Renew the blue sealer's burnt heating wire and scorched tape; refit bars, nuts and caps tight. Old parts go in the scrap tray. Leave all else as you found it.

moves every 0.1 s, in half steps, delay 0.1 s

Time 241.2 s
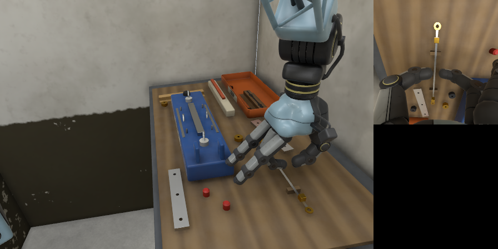C531 R549597360500600500401500485012t500481658i530624657m500517660r470624657e490462290

R502520502500502500500
R502536502
R502542502
R502536502e505510493
R500532502
R500532502
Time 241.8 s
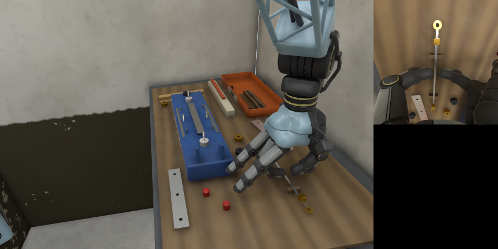C531 R549605360500600500401500486012t500481658i530624657m500517660r470624657e493467291

R502528502
R502524502
R502516500
hold
hold
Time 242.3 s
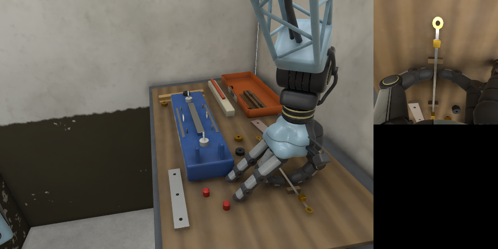C531 R549610360500600500401500486012t500481657i530624657m500517659r470624657e495469291

R500510502t500500501m500500501
R500512502
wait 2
R502504502
R502496502m500500502
R502490502
R500486500
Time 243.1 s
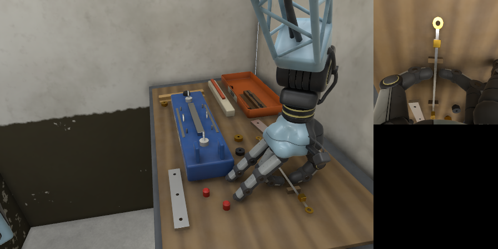C531 R549609361500600500401500486012t500481658i530624657m500517661r470624657e494468291

R500490500m500500499
R502498502
hold
hold
Rt500502500m500498500
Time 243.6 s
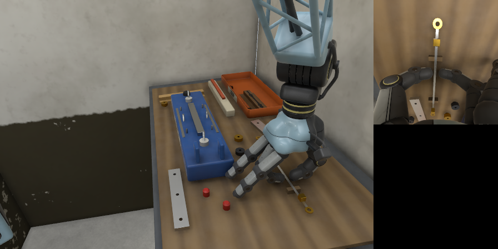C531 R549607361500600500401500486012t500481658i530624657m500516660r470624657e494467291

Rt500505500m500495500
Rm500495500
Rt500505500m500495500
Rt500504500m500495500
Rt500504500m500495500
R502500502t500504500
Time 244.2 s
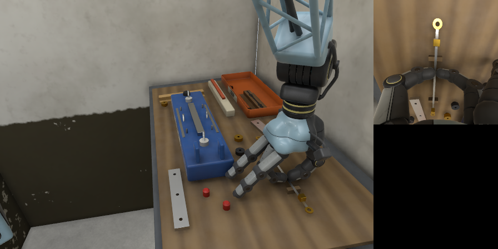C531 R549607361500600500401500486000t500487658i530624657m500509660r470624657e494467291

R502488502t500502498i500499501m500496498
R502472500t500503497i500495504m500494496r500497502
R500444500t500504497i500493506m500493496r500495504
R500418502t500503498i500493506m500495497r500494505
R492396511i500494505r500492506e448438481
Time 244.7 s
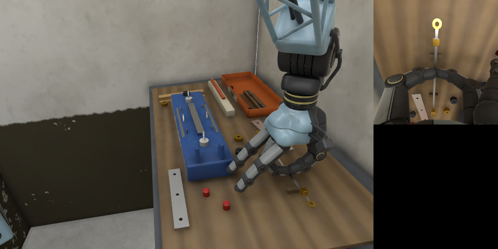C531 R549598360500600500401500486000t500489657i530619661m500507660r470621660e489461290

R480392523i500494504e445436487
R454416547e448438506
R429450571r500498502e457446525
R415482587
R410498591m500495498
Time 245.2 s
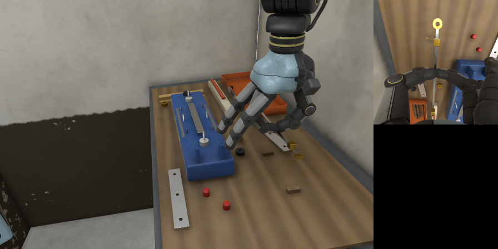C531 R538576372501600500401501486000t500489657i530612666m500507660r470614666e479448295

R408504592r500500499
R406502592r500502499
R408502590r500500499
R408504588r500499501e480482547
R413518585
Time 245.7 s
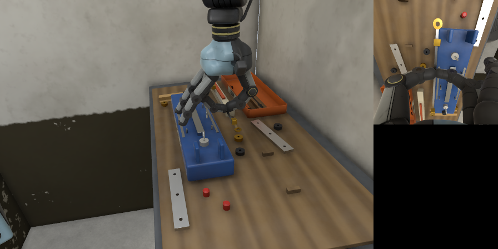C531 R513576395501600500401501486000t500489657i530612666m500507660r470613666e475443311

R425530575
R453542549
R482544521r500501499
R499532504
Rr500500499
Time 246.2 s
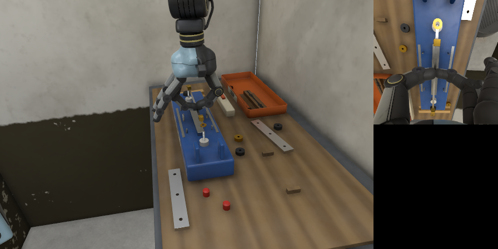C531 R500584408500600500401500486000t500489657i530612666m500507660r470613667e477446322

Rr500499500
hold
R502504502
hold
R502506502
R502510500500498500500
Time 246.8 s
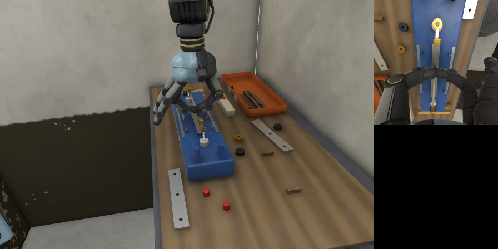C531 R499585408500600500401500486000t500489657i530612666m500507660r470612666e477446322

R502512502
R500512502
R500514502
R502514502
R502512502
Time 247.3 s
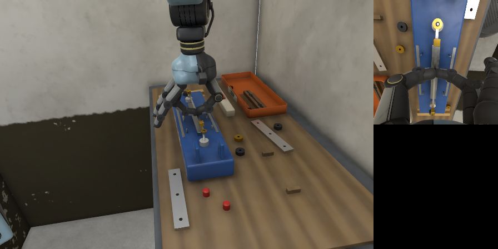C531 R499587408500600500401500485000t500489657i530612666m500507660r470612666e478447323

hold
hold
hold
R502514502
R502524502
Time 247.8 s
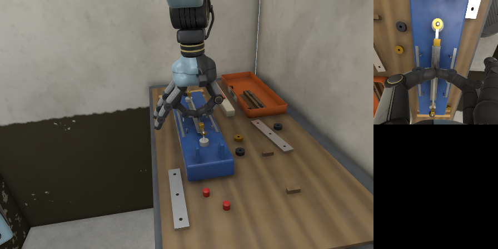C531 R500588408500600500401500485000t500489657i530612666m500507660r470612666e479447323

R500528502
R500524502
R502516500
hold
hold
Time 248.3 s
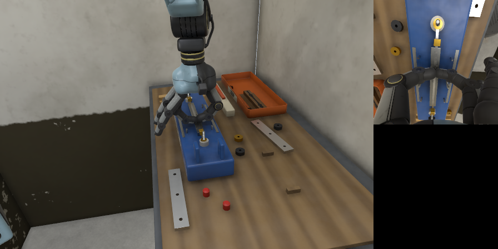C531 R499593408500600500401500485000t500489657i530612666m500507660r470612666e481449325

hold
Rt500502499i500503498m500498498r500504498
Rt500501500i500508495m500500499r500508495
Rt500498500i500509493m500503500r500509493
Rt500494500i500507494m500506500r500506494
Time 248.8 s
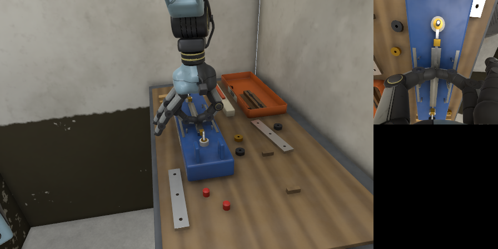C531 R500593408500600500401500485000t500489657i530619662m500508660r470619662e481449325

Rt500491501i500504496m500508500r500504496
Rt500494500i500503497
Ri500503497r500508493
Rt500499500r500505496
Ri500507494r500505496
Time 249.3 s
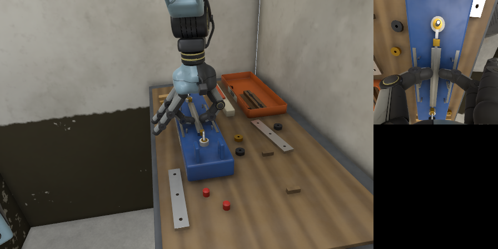C531 R500593408500600500401500485011t500482658i530617664m500516660r470622659e481449325

Ri500508493r500501499
R502500502
R502490502r500501499
R502474502i500504496r500502498
R502454502
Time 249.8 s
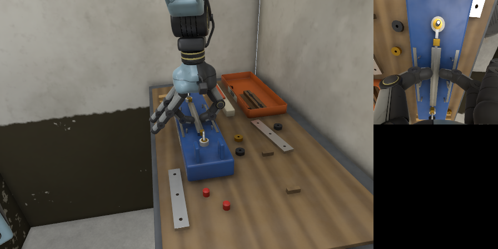C531 R500591408500600500401500485012t500481658i530621660m500516660r470623659e479448324

R502442502i500504496
R500448502i500503497
R502462502r500503497
R502482502
Ri500503497
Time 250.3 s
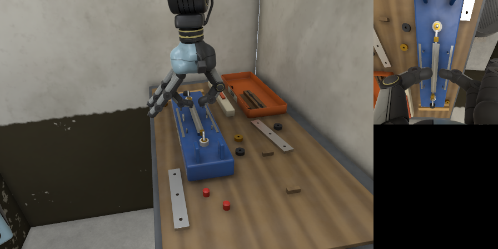C531 R499578408500600501401500485012t500481658i530621661m500516660r470623659e474442320

hold
hold
Rt500497503i500503497m500503503
Rt500482515m500518514
Rt500458522i500503497m500545521
Rt500440516i500503497m500560515
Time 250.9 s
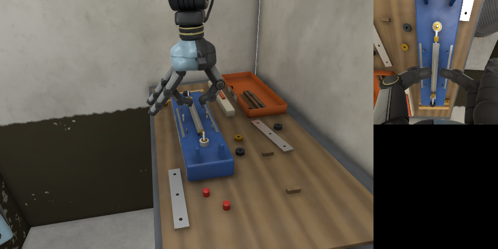C531 R499578408500600500401500485033t500472668i530618662m500528670r470622659e474442320

Rt500446504i500503497m500552503
Rt500467497i500503497m500531496
Rt500482495
Ri500505496
Ri500506495
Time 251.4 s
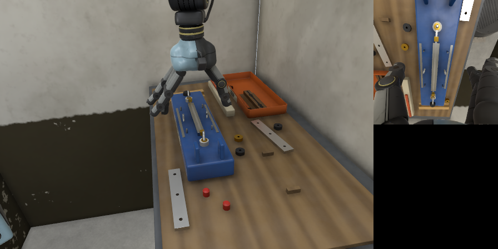C531 R499578408500600500401500485152t500411677i530615665m500589678r470622659e474442320

R506504503500508500500t500501499i500509492m500497500r500502498
R516506503500522500500t500505500m500493500e493492495
R530508501500542500500t500508500m500490500
R545510499500562502500t500510500m500490500
R551512500500574502500t500510499m500490499
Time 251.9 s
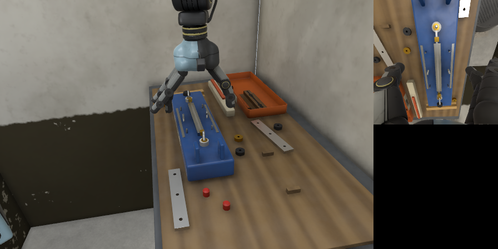C531 R504579408500600500400500507141t500416676i530621661m500580679r470621660e474443322

R557512501500578500500t500508499m500490499
R557512499500580498500t500506500m500490500
R557512499500580500500t500506500m500490500
R557512499500580500500t500507500m500489500
R557514499498580500500t500508500m500489500e495500517
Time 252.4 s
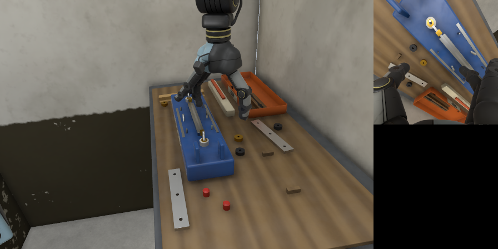C531 R518581408499600501431499572114t500427676i530621660m500564678r470621660e474444329

R551528500498572498500t500508499m500489500
R545552499500560498500t500508499m500489500
R530566501500542500500t500509500m500489500
R516560501500520500500t500509500m500489500
R504542501t500510500m500488500
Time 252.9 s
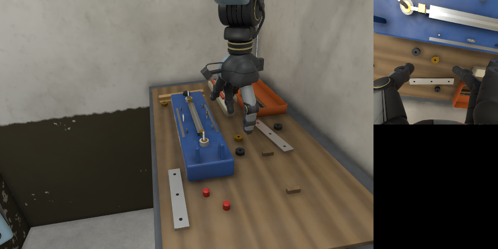C531 R529592407499600500479500598085t500439676i530621660m500547678r470621660e479451337

R500520502500500498500t500510500m500488500
Rt500509500m500488500
Rt500510500m500489500
Rt500510500m500495500
Rt500511500m500496500
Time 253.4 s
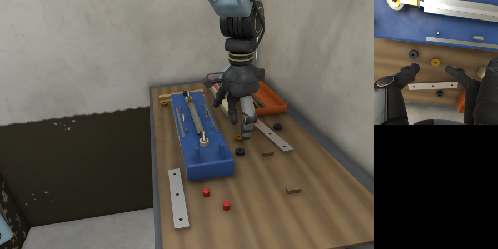C531 R529595407500600500480500598054t500452676i530621660m500530678r470621660e480451337

Rt500512500
Rt500512500
Rt500501500m500498500
Rt500502499i500502498m500493498r500502498
Rt500502500i500504496m500500501r500503497
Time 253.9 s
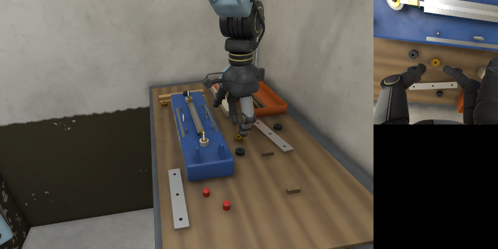C531 R529595407500600500479500598039t500464676i530621660m500527678r470621660e480451337

R502508500t500505500i500504496m500502501
R502510502m500503501r500504496
R502512502t500501500m500500499
R502512502t500503500m500501500r500505496
R502512502t500502500
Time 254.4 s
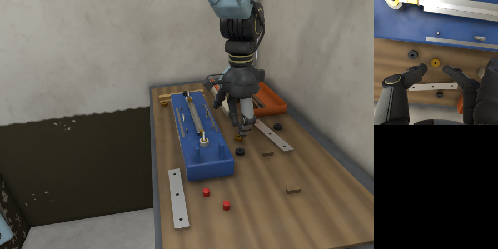C531 R529596407500600500479500598034t500468676i530620661m500526678r470620661e480452338

R502510502
R502510502r500501499
R502510502
R502512502
R502514502
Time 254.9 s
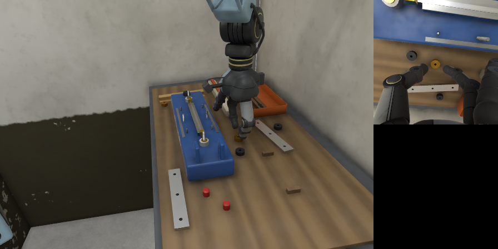C531 R529598407500600500479500598034t500470676i530620661m500527678r470625657e481453339

R502520500
R502528500
R502532502
R502530502
R502518502
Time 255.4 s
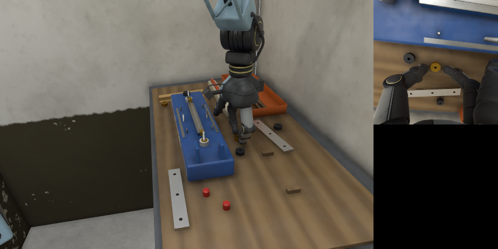C531 R529604407500600500480500598034t500470676i530620661m500527678r470624657e483457340

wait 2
Rt500501500m500498500
Rt500504500m500495500
hold
Rt500505500m500494500
Rt500505500m500494500
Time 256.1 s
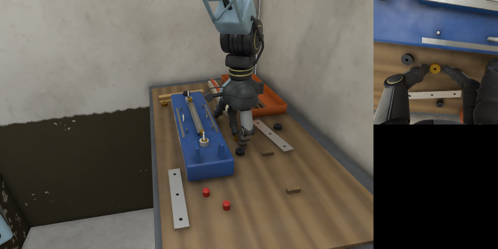C531 R529605407500600500479500598030t500473676i530620661m500526679r470624657e483457340

Rt500505500
Rt500505500m500493499
Rt500505500m500493499
Rt500505500
Rt500501500m500497499
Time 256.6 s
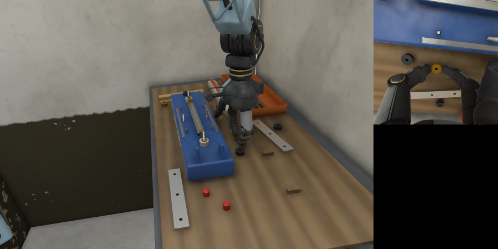C531 R529605407500600500480500598021t500478676i530620661m500523679r470624657e483457340

Rt500504498i500503497m500491497r500498502
Rt500507497i500499501m500486495r500494505
R500504502t500509497i500495504m500484494r500493506
R500486502t500509497i500493505r500492506
R502462502i500493505r500492506
R502428502i500492505r500492506
